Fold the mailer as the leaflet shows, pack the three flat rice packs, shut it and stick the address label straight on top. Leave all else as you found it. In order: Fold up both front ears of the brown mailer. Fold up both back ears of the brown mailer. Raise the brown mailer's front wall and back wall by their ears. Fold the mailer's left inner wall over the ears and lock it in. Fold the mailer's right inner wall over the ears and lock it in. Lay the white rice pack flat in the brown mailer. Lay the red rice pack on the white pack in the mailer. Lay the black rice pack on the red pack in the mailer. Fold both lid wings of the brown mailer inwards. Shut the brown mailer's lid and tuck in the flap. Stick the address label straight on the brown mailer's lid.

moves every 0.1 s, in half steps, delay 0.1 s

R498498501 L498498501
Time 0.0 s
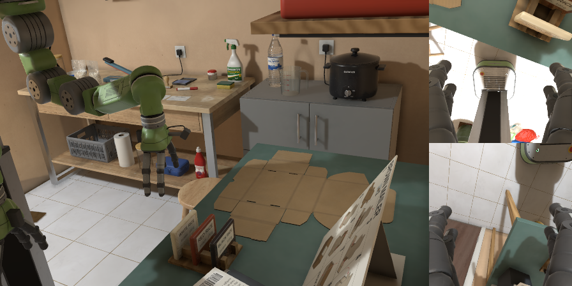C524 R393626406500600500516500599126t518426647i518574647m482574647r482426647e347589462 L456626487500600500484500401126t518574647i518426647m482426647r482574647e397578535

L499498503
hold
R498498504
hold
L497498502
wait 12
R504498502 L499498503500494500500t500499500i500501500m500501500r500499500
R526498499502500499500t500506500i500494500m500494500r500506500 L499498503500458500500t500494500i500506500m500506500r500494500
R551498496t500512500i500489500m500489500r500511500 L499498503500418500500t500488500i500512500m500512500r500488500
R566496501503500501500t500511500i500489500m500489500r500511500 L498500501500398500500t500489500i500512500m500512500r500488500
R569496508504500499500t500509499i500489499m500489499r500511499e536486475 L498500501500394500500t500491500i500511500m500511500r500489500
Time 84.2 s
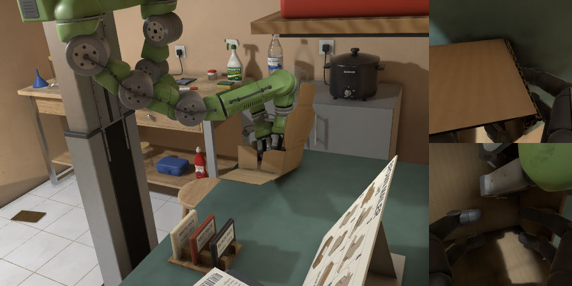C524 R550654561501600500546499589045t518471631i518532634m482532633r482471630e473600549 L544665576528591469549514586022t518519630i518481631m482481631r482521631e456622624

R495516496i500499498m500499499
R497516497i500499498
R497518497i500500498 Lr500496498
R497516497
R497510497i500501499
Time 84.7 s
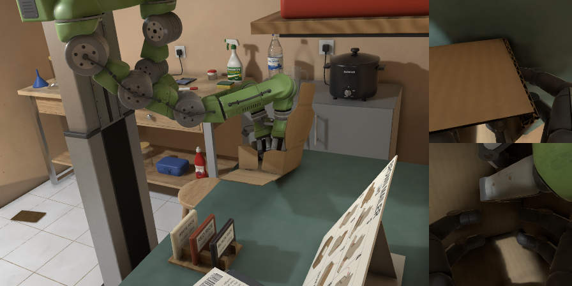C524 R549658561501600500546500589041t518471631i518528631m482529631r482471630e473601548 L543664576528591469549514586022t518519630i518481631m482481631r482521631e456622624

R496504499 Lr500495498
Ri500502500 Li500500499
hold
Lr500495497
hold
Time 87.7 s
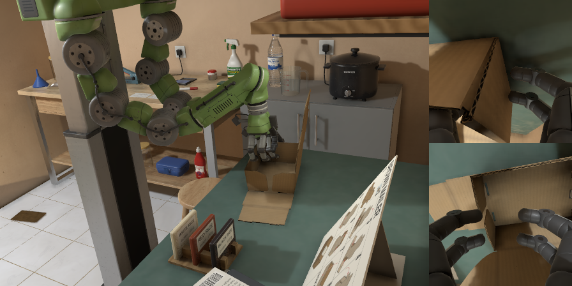C524 R530641534509599495543501590042t518471631i518529630m482529631r482471630e453609537 L543664576528591469549514586022t518519630i518481631m482481631r482519631e456623624

R512538443496478486500i500495500m500495500r500505500
R508558465496486486500t500502500i500495500m500495500r500505500
R503572484496494489500t500502500
R498570496498498490500
R496566502498500493500t500499499i500498499m500498499r500502499
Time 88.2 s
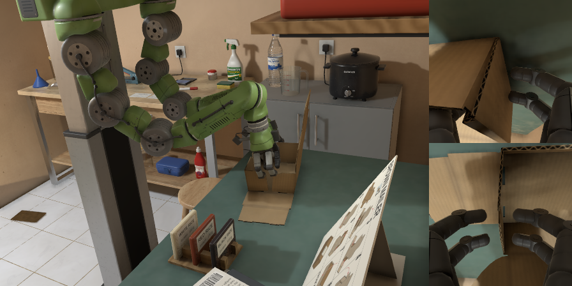C524 R533652524520598494530500595029t518477631i518522630m482522631r482478630e448617534 L543664576528591469549514586022t518519630i518481631m482481631r482519631e456623624

R496556502499500494500t500504498i500492497m500492497r500508497
R497532500t500500499i500499500m500499500r500501500
R498512499t500504499i500495498m500494498r500505498
R498500499498500499500t500500501i500504502m500504502r500496502
hold
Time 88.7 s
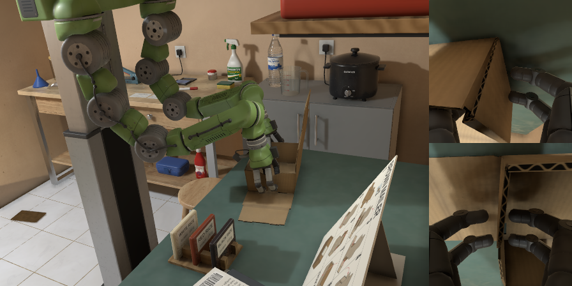C524 R533663524523597493530500595023t518479630i518518629m482518629r482483629e444621534 L543664576528591469549514586022t518519630i518481631m482481631r482519631e456623624

hold
Rt500503501i500498501m500497501r500502501
Rt500506500i500495500m500495500r500505500
Rt500506500
Rt500504500i500495500m500494500r500505500
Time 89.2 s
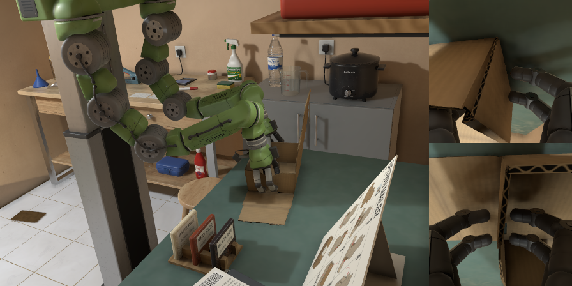C524 R533663524523597493530500595023t518481631i518519631m482519631r482481631e443621535 L543664576528591469549514586022t518519630i518481631m482481631r482519631e456623624

Rt500503500i500495500m500495500r500505500
Ri500495500m500495500r500505500
Rt500503500i500495500m500494500r500505500
Rt500503500i500495500m500495500r500505500
Rt500504500i500495500m500495500r500505500
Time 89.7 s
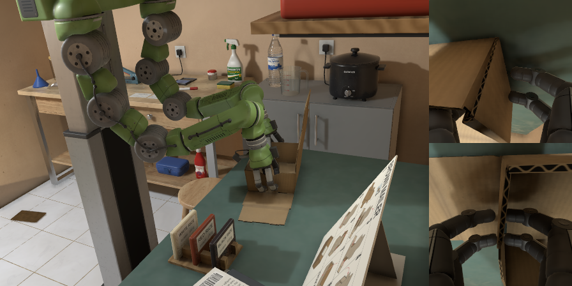C524 R533663524523597493530500595009t518487631i518512631m482511631r482488631e443621535 L543664576528591469549514586022t518519630i518481631m482481631r482519631e456623624

Rt500504500i500495500m500495500r500505500
Rt500504500i500496500m500499500r500500499
Rt500501499i500498499m500497498r500503498
Rt500503497i500493495m500492494r500508495
Rt500506495i500489492m500488492r500513493
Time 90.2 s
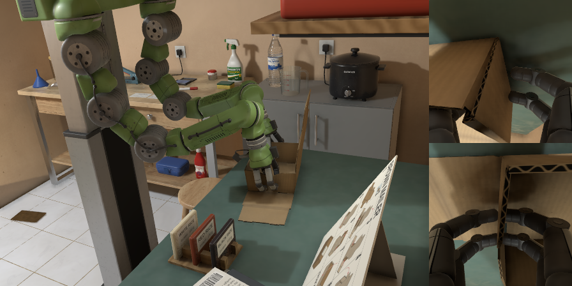C524 R533663524523597493530500595000t518491631i518507632m482508632r482491631e443621535 L543664576528591469549514586022t518519630i518481631m482481631r482519631e456623624

Rt500507495i500488492m500487492r500513492
Ri500489493
hold
hold
Li500500499
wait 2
R499500502501500506500
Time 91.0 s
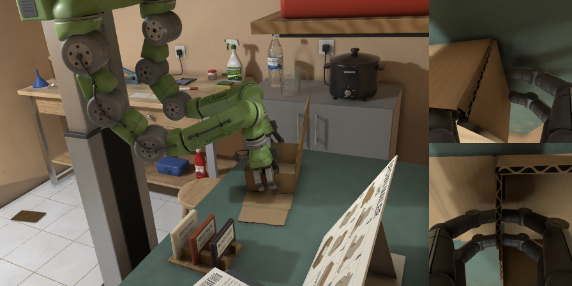C524 R533663524523597493530500595000t518491630i518506630m482507631r482493630e443621535 L543664576528591469549514586022t518519630i518481631m482481631r482519631e456623624

R499500502504500511500
R499502502504500514500
R497504500504500514500
R499504502505500517500
R497504500505502517500
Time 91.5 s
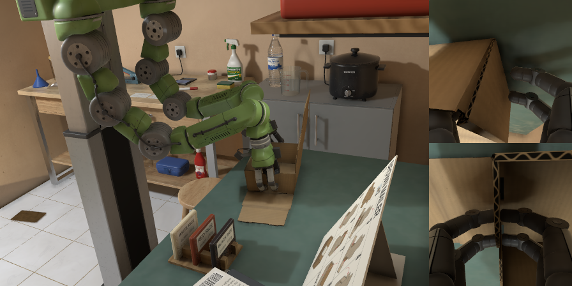C524 R533663524516599495530500595000t518491630i518506630m482507630r482492630e448619534 L543664576528591469549514586023t518519630i518481630m482481631r482519631e456622624

R490504502504506514500 Li500501500
R481504505504510511500
R474504507502512510500
R474504507504512508500
R474504507505512509500
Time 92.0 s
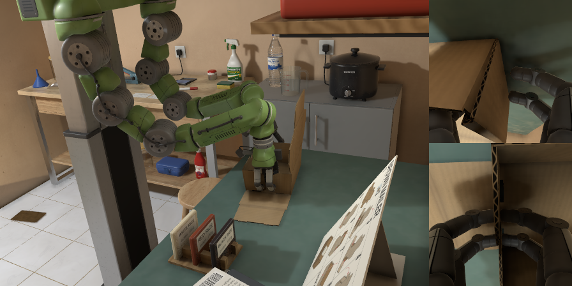C524 R530664525506600498535500594000t518491630i518506630m482507630r482492630e451617534 L543664576528591469549514586022t518519630i518481630m482481631r482519631e456623624

R475504506504512511500 Li500499500
hold
R492504501
hold
hold
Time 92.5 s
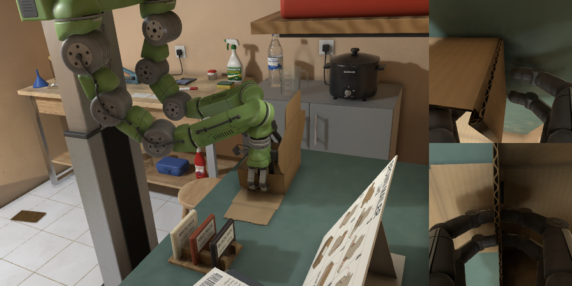C524 R526664526501600499542500591000t518491630i518506630m482507630r482492630e450617534 L543664576528591469549514586022t518519630i518481630m482481631r482519631e456623624

Rt500510492i500484488m500483489r500517490 L497474500t501506500i500495500m500494499r500506500
Rt500511491i500482486m500481487r500519488 L499450502502500501500t501510500i500490500m500490499r500510500
Rt500512491 L503440500510498510500m500491500
L506446499519496518500t500505500
L507454498525496523500
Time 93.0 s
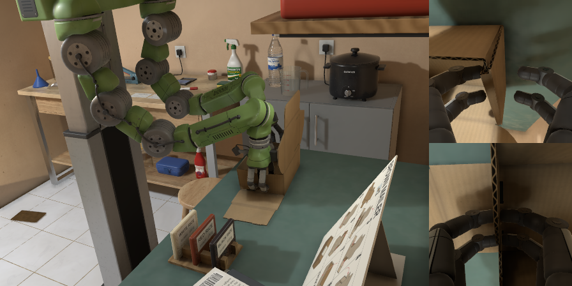C524 R525664526501600499542500591000t518492630i518506630m482507630r482492630e450617534 L544656576525593473548512587040t519528630i518472630m482473631r482527631e459621623

L506462499525496526500m500499500
L507468501527496524500
L507468501528494523500
L509472505530494514500
L512478510533496504500
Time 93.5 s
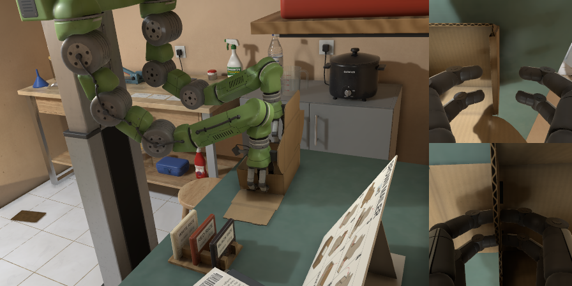C524 R525664526501600499542500591000t518492630i518506630m482507630r482492630e450617534 L545647577506600497543501590043t519529630i518471630m482471631r482529631e475609614

L515484517535498495500
L513488518534500489500
L512496520531500487500
L512504517526500487500
L507518511515500491500e498504493
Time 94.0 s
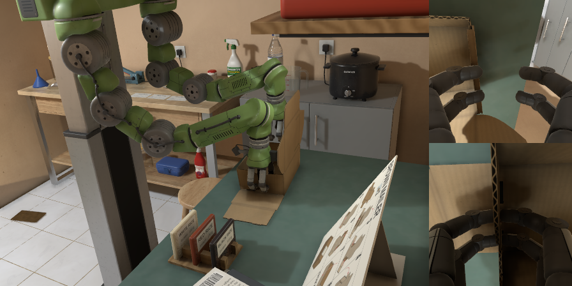C524 R525664526501600500542500591000t518492630i518506630m482507630r482492630e450617534 L549644582512596525540472587043t519529630i518471630m482471631r482529631e479602608

L502526504
L497520500
hold
Li500499502
Lm500498501
L499510502503500500500i500498502
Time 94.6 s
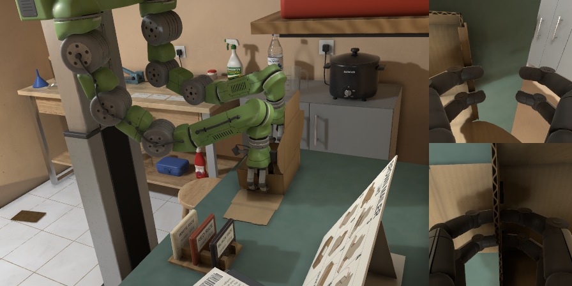C524 R525664526501600499542500591000t518492630i518506630m482507630r482492630e450617534 L550647583514595529540468586041t519529630i518472629m482473630r482529631e479603607

L497524500i500498502m500497501
L497538500i500497503m500496502
L497552500
Ri500482485m500481488r500519489 L497560503i500493506m500492504
L498560506i500490508m500489506
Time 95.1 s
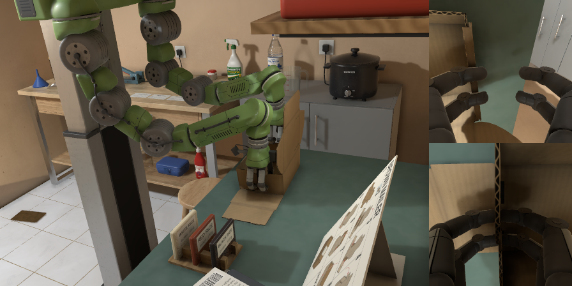C524 R525664526501600499542500591000t518492630i518506630m482507630r482492630e450617534 L550648582515595527540469586037t519529630i518477627m482477627r482529631e479604607

Li500486510m500486508
Li500483512m500483509
Li500480513m500480510
Li500478513m500478510
Li500475513m500476510
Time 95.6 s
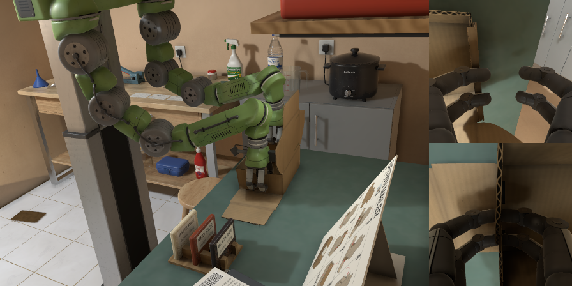C524 R525664526501600499542500591000t518492630i518506630m482507630r482493630e450617534 L550649581515596524541472587033t519529630i518481624m482480626r482529631e479605608

R506504499 L500560510512498502500i500475513m500475510
R507504498500500500500 L507506498500500500500t500497500i500478512m500477510r500497500
L507506498i500479512m500476510
R506504499 Lr500498500
Li500489504m500488503
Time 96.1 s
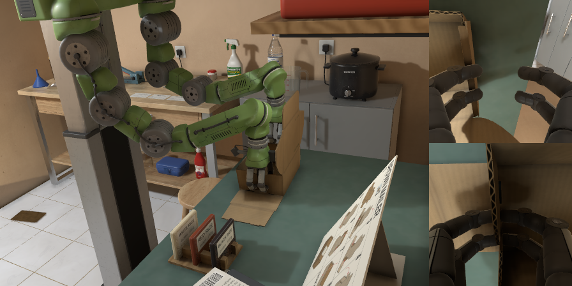C524 R525664526502600499542500591000t518492630i518506630m482507631r482492630e449617534 L551647581514597520541476588042t519527630i518469634m482467634r482527631e479605608

Li500490503m500490502
Li500491503m500492502
Li500492502m500493501
Li500493502m500494501
Li500494501m500496500
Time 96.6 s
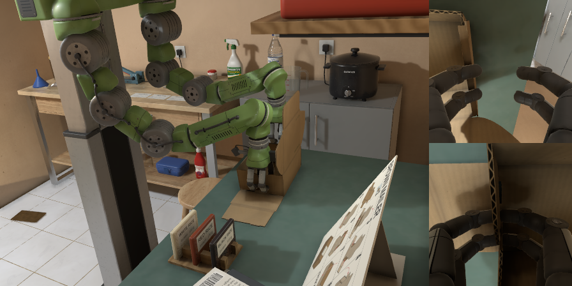C524 R525664526502600499542500591000t518492630i518506630m482507631r482492631e449617534 L551647581515597522541474588041t519526630i518470634m482467634r482526631e479604608

Li500494501m500496500
Li500495501m500497500
L496516502504500501500m500498501
L496516502i500495502m500499501
L496512502t500498500i500501501m500499500r500497500
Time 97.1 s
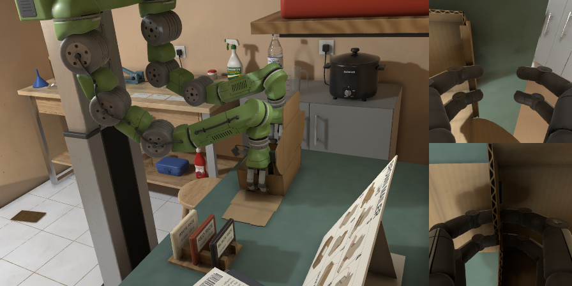C524 R525664526502600499542500591000t518492630i518506630m482507631r482492630e449617534 L551647581514596522541474587039t519526630i518471631m482469632r482526631e480604608

L493500499502500501500t500497500i500505500m500506499r500495500
L488490493496500505500t500497500i500505499m500506499r500495500
L478492480487500510500t500498500i500505499m500506499
L470506471479500514500t500498500m500505499
L470522473474502507500m500504500
